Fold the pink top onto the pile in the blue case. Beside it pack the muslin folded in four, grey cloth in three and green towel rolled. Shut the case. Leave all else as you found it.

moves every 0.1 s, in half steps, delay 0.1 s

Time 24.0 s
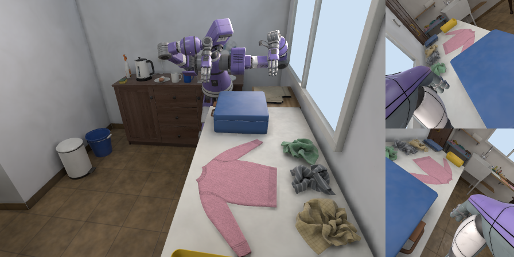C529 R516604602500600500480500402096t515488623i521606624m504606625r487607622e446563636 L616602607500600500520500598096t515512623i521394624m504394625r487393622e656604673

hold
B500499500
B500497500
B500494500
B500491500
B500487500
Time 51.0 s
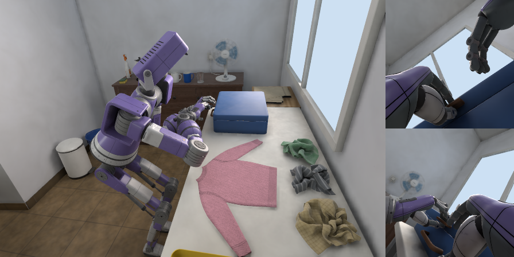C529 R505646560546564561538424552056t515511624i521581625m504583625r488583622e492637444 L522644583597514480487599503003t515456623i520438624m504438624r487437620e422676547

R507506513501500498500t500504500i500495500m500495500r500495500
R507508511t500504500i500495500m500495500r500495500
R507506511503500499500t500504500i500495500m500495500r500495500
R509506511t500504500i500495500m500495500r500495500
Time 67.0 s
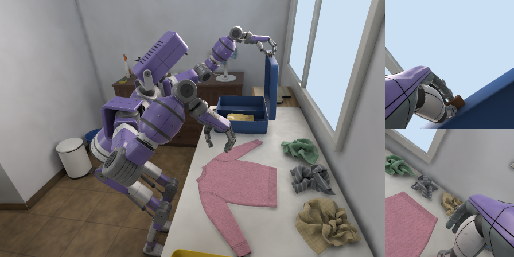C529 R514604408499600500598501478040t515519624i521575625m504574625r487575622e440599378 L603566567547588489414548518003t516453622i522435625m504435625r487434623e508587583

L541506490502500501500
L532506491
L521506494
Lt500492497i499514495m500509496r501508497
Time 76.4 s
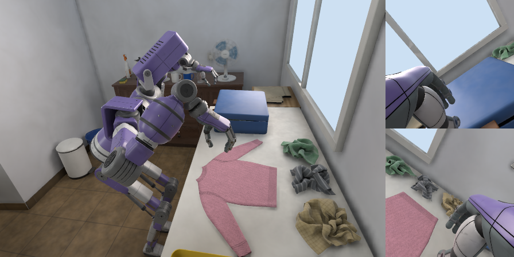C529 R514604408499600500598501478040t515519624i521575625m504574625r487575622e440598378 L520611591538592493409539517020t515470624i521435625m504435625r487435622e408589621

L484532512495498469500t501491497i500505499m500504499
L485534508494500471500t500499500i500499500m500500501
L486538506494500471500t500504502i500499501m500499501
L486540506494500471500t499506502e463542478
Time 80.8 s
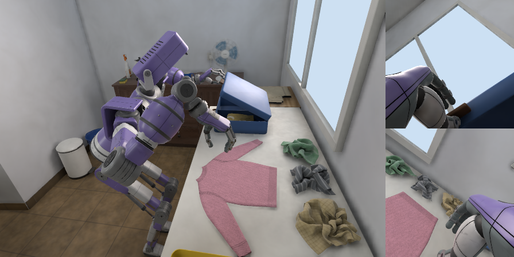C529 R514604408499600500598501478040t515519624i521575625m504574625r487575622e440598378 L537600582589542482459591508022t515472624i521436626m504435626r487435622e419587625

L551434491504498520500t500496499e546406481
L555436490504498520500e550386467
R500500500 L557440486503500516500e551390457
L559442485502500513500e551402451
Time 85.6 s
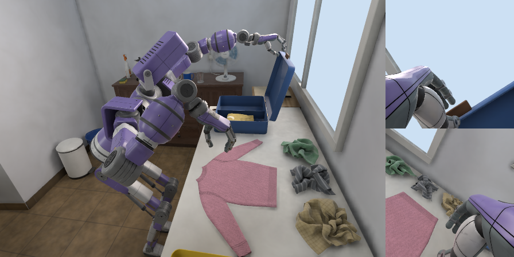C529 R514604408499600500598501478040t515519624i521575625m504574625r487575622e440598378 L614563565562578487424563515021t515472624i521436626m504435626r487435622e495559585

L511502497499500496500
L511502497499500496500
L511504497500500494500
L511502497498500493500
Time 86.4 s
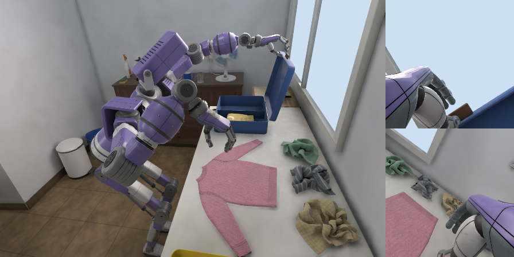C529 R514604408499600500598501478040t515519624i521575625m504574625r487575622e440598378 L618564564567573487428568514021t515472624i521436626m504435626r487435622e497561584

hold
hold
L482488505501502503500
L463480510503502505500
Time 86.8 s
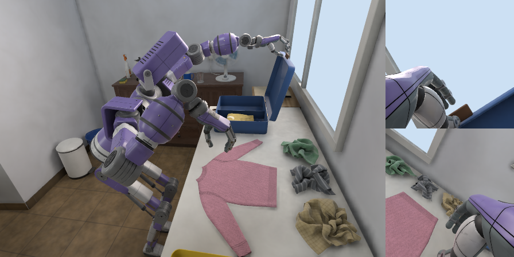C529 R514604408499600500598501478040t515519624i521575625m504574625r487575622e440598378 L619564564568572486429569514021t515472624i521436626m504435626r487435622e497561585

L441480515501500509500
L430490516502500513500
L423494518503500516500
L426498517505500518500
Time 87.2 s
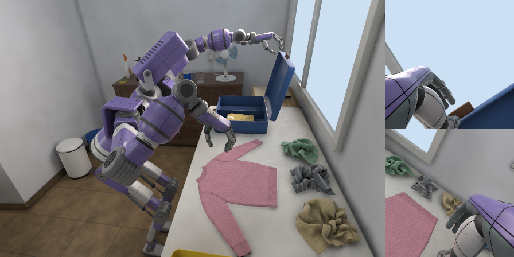C529 R514604408499600500598501478040t515519624i521575625m504574625r487575622e440598378 L606560567563577487425564516021t515472624i521436626m504435626r487435622e485553592

L423500518505500518500e441472528
L426500517502500520500e444478526
L426504515504500522500e449484524
L428510515505500523500e454488521
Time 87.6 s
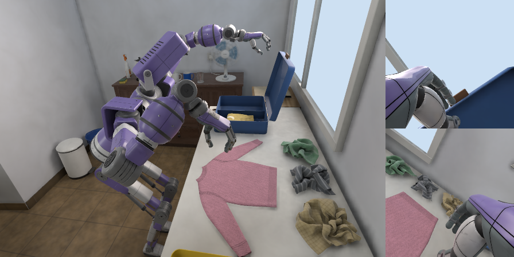C529 R514604408499600500598501478040t515519624i521575625m504574625r487575622e440598378 L590561570552585489417553517021t515472624i521436626m504435626r487435622e473549598

L429518513505500523500
L429526513504500522500
L432532510504502522500
L434538509505502523500
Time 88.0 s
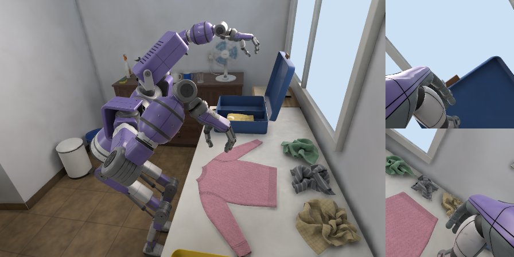C529 R514604408499600500598501478040t515519624i521575625m504574625r487575622e440598378 L575565573539592492410540519021t515472624i521436626m504435626r487435622e464548603

L437540508505500523500
L439540508504500522500
L437542508504500520500e464504516
L436544505504500520500e462504515
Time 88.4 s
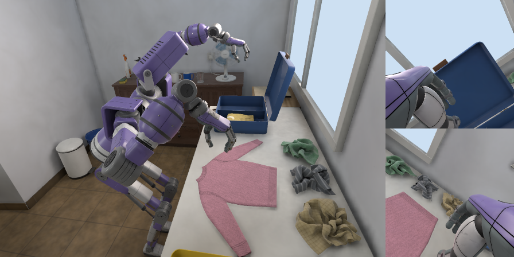C529 R514604408499600500598501478040t515519624i521575625m504574625r487575622e440598378 L561574575524597495405525520021t515472624i521436626m504435626r487435622e456550607

L437544501505500518500e464508516
L440546498503502516500e467512519
L440552496503502516500
L442550492502502513500
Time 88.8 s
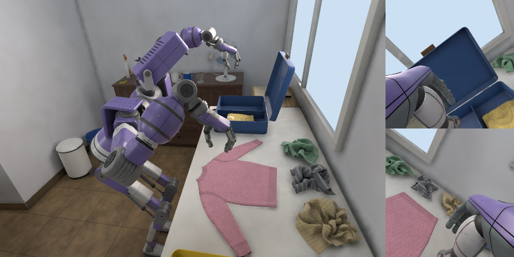C529 R514604408499600500598501478040t515519624i521575625m504574625r487575622e440598378 L547584575513599498403513521021t515472624i521436626m504435626r487435622e449552611

L442554490502500513500
L447552488502500513500
L457546489502502513500
L468534490503502509500
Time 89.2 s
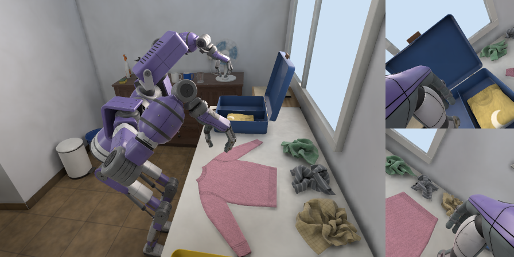C529 R514604408499600500598501478040t515519624i521575625m504574625r487575622e440598378 L535595573504600499402504522021t515472624i521436626m504435626r487435622e444555614

L483518495
L494506498501500503500
L500500500499500502500
hold
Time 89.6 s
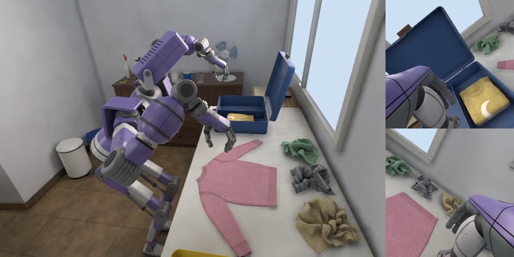C529 R514604408499600500598501478040t515519624i521575625m504574625r487575622e440598378 L532598572500600501403500522021t515472624i521436626m504435626r487435622e443555614

hold
B500497499
B499492498
L501500498 B498485497
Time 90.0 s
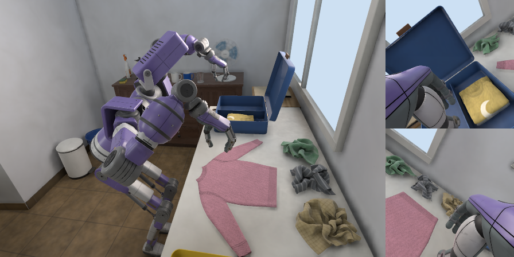C529 R514603407499600499598501478040t515519624i521575625m504574625r487575622e439598377 L532598572500600500403500522021t515472624i521436626m504435626r487435622e443555613

B497479496
B496474494
B496469493
B496466493
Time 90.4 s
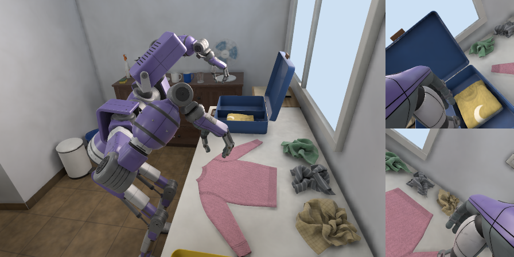C529 R510604397499600500597501477040t515519624i521575625m504574625r487575622e434598366 L530598561500600500403500524021t515472624i521436626m504435626r487435622e441555602

B496464493
B495463492
B495463492
B495464492
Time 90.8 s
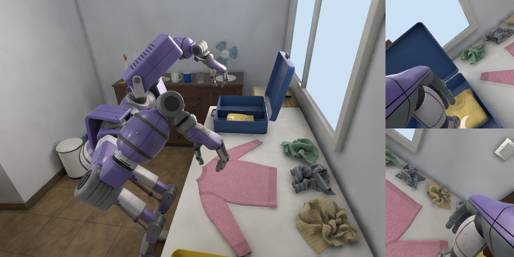C529 R504604382499600500597501475040t515519624i521575625m504574625r487575622e429598355 L528598546500600500403500526021t515472624i521436626m504435626r487435622e440555591

B495466492
B496470493
B497475494
B497480496
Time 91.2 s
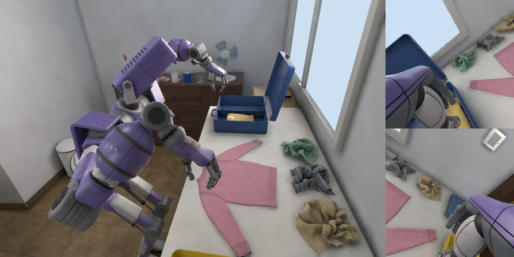C529 R496604364499600500596501472040t515519624i521575625m504574625r487575622e420598338 L524598528500600500404500528021t515472624i521436626m504435626r487435622e437555574

B498485497
B499490498
hold
hold
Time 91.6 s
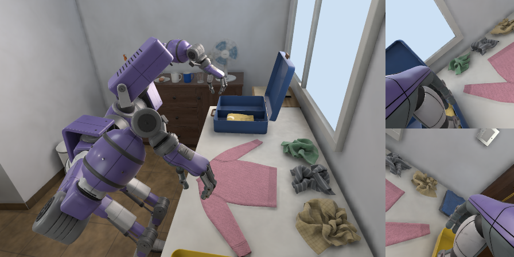C529 R493604358499600500596501472040t515519624i521575625m504574625r487575622e417598334 L522598521500600501404500529021t515472624i521436626m504435626r487435622e436555569

hold
hold
hold
hold
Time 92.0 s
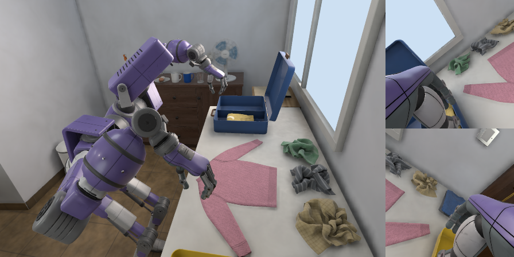C529 R494604359499600500596501472040t515519624i521575625m504574625r487575622e417598334 L523598522500600500404500529021t515472624i521436626m504435626r487435622e437555569

hold
R508500502500492500500t500502500m500499500r500498500
R518502502500482500500t500505500i500496500m500495500r500495500
R527506502500474500500
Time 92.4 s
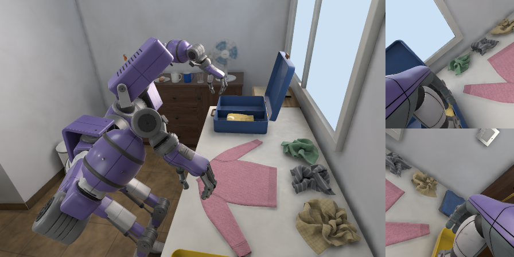C529 R494604359499600500596501473040t515520624i521575625m504574625r487574622e418598334 L523598522500600500404500529021t515472624i521436626m504435626r487435622e437555569

R531510501500470500500
R532514504501466498500t500502500i500500501
R531518501501466498500t501508498i500497499m500498499
R529520501500468500500t500500499i499500500m500499500
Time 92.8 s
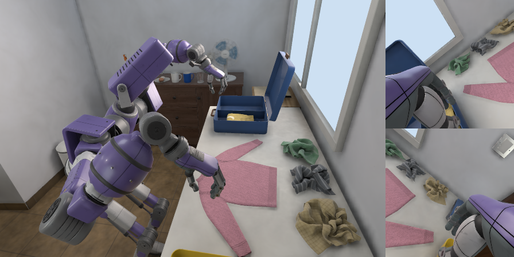C529 R501606359500600500600500498031t515525624i521571625m504569625r487570622e421601335 L523598522500600500404500529021t515472624i521436626m504435626r487435622e437555569

R529526501500468500500t500498500i500499500m500501500
R527530500500468500500t499496501
R526532498501468498500m500501500
R526534498501468498500
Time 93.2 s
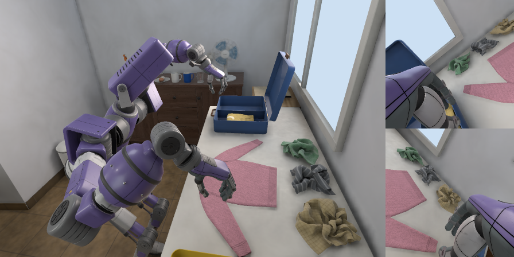C529 R506611359499600500598501518030t515525624i521570625m504569625r487570622e424603335 L523598522500600500404500529021t515472624i521436626m504435626r487435622e436555569

R528538496500468500500
R526542496500468500500
R526544498500466500500
R525546495500468500500
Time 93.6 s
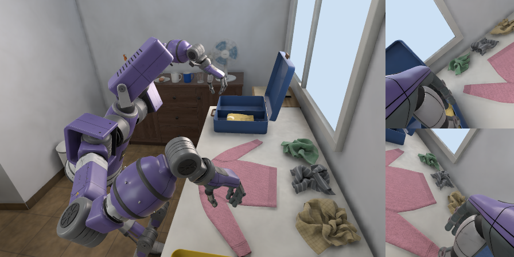C529 R512619359500600500591500541031t515524624i521570625m504570625r487570622e428606336 L523598522500600500404500529021t515472624i521436626m504435626r487435622e436555569

R525548495500468500500
R525550495500468500500e526512510
R522550496500468500500
R522552496501466498500
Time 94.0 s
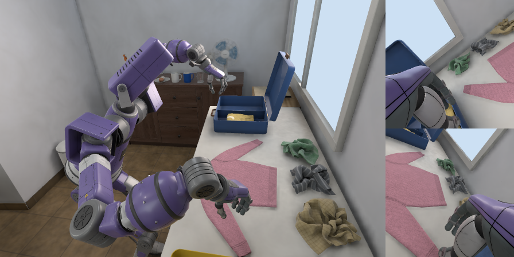C529 R518630358499600500577500563031t515524624i521570625m504570625r487570622e434610339 L523598522500600500404500529021t515472624i521436626m504435626r487435622e436555569

R523556495501466498500
R523560493498468499500
R523568493498468499500
R519578491500470500500
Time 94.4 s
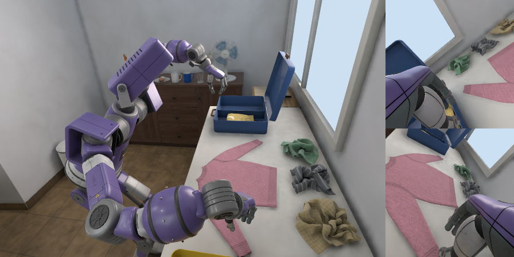C529 R522642356500600500560500580031t515524624i521570625m504570625r487570622e442615343 L523598522500600500404500529021t515472624i521436626m504435626r487435622e436555569

R518586491500472500500
R513574492498478499500
R509556492498482499500
R506530495
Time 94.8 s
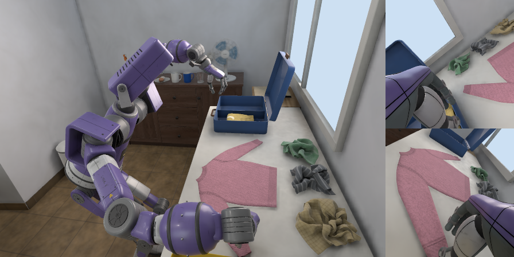C529 R526658355500600500544500590031t515524624i521570625m504570625r487570622e449619349 L523598522500600500404500529021t515472624i521436626m504435626r487435622e437555569

hold
hold
hold
hold
hold
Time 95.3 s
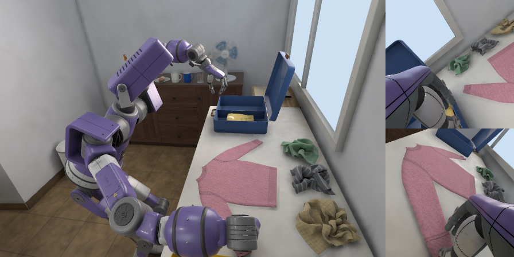C529 R526661354500600500542500591031t515524624i521570625m504570625r487570622e450620349 L523598522500600500404500529021t515472624i521436626m504435626r487435622e436555569

R499500497
hold
hold
R498498499
hold
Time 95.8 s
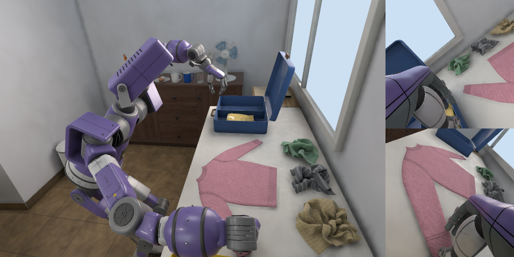C529 R526660354500600500542500591031t515524624i521570625m504570625r487570622e449620349 L523598522500600500404500529021t515472624i521436626m504435626r487435622e437555569

R500500500
R500506500
R500508500
R500510500
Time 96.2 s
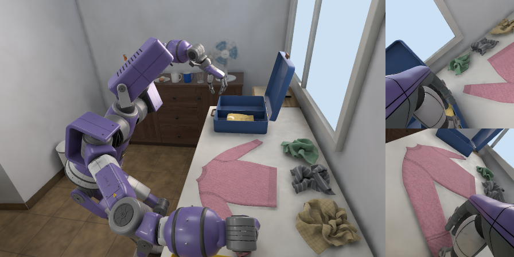C529 R526661354500600500542500591031t515524624i521570625m504570625r487570622e449620349 L523598522500600500404500529021t515472624i521436626m504435626r487435622e437555569

R502510501
R502512501
R500512500
R500510500
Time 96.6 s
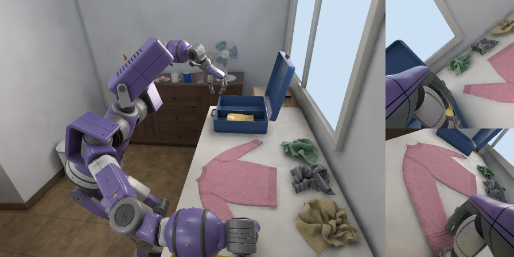C529 R526664354500600500542500591031t515524624i521570625m504570625r487570622e449621349 L523598522500600500404500529021t515472624i521436626m504435626r487435622e437555569

R500510500
R499510502
R499510502
R500500500
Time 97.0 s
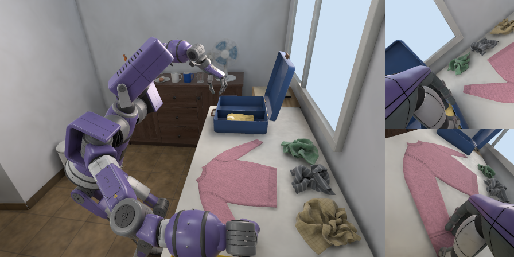C529 R526665354500600500542500591031t515524624i521569625m504569625r487570622e449622350 L523598522500600500404500529021t515472624i521436626m504435626r487435622e437555569

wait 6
R500502500t501500501
R500504500
hold
R500506500
hold
Rt501500500
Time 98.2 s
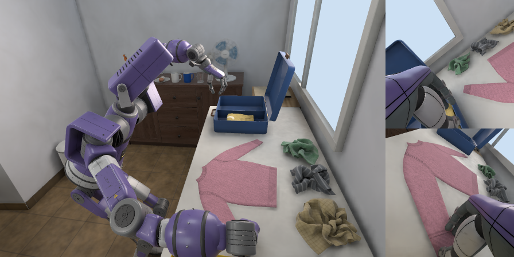C529 R526665354500600500542500591030t515524625i521570625m504569625r487570622e449621350 L523598522500600500404500529021t515472624i521436626m504435626r487435622e437555569

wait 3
Rt500506499i500496500m500496500r500494500
hold
Rt500506500i500496500m500495500r500494500
Ri500496500m500496500r500494500
Rt500503500i500496500m500496500r500494500
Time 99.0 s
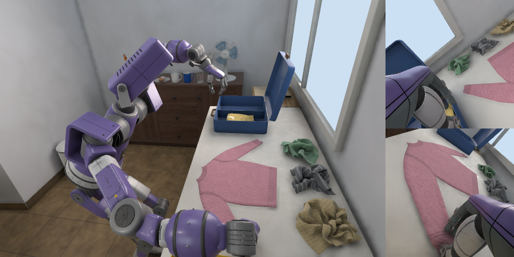C529 R526665354500600500542500591021t515530624i521565625m504565625r487563622e449622350 L523598522500600500404500529021t515472624i521436626m504435626r487435622e437555569

R500506500t500505500i500495500m500495500r500494500
Ri500495500m500495500r500494500
Rt500505500i500495500m500495500r500494500
Rt500505500i500495500m500495500r500494499
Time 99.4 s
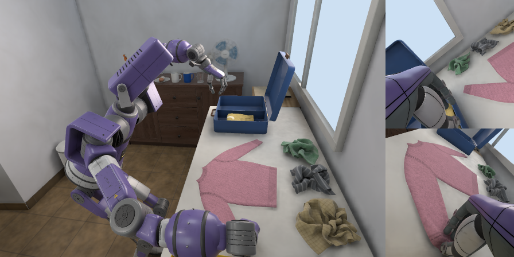C529 R526665354500600500542500591011t515534624i521560625m504559625r487555622e449622350 L523598522500600500404500529021t515472624i521436626m504435626r487435622e437555569

Rt500505500i500495500m500495500r500494499
Rt500505500i500495500m500495500r500494500
Rt501505500i500494500m500495500
Rt501506500i500494499m500495500
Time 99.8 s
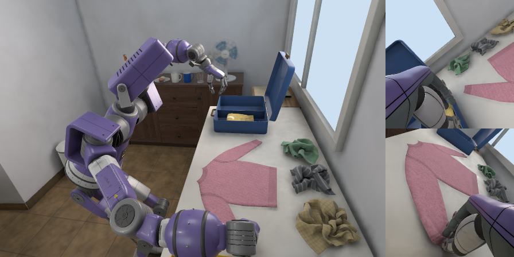C529 R526665354500600500542500591001t514539625i521555626m504554625r487549622e449622350 L523598522500600500404500529021t515472624i521436626m504435626r487435622e437555569

R500506500t501507500i500493499m500494500
Rt501510497i499493498m500497499
Rt503524490i498484494m501493496
Rt505540481i497476488m502487493
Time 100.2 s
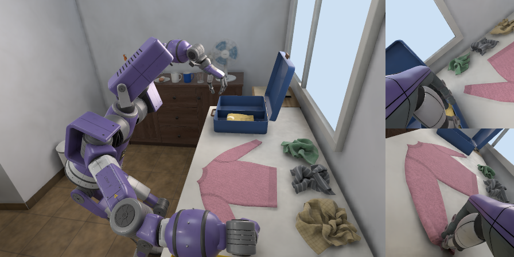C529 R526665354500600500542500591000t514539626i522552626m503551626r487546622e449621350 L523598522500600500404500529021t515472624i521436626m504435626r487435622e437555569

R498506499t506543479i496475488m502486493
Rt506542479
hold
hold
